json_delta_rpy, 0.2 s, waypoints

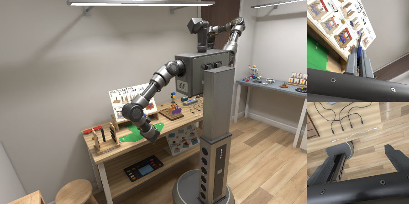R 427 -468 533, 0 0 -100, 0 -100 0, 110. L 265 421 228, 96 -27 12, -27 -65 71, 6. Base. Camera -885 875 840, 83 -41 -37, -47 -88 -8

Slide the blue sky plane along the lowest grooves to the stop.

{"right": {"position": {"x": 0.0, "y": -0.4, "z": 0.0}}, "left": {"position": {"x": -34.9, "y": 55.4, "z": -5.5}, "rotation": {"roll": -8.8, "pitch": 0.3, "yaw": 9.5}, "grip": 0.00}}
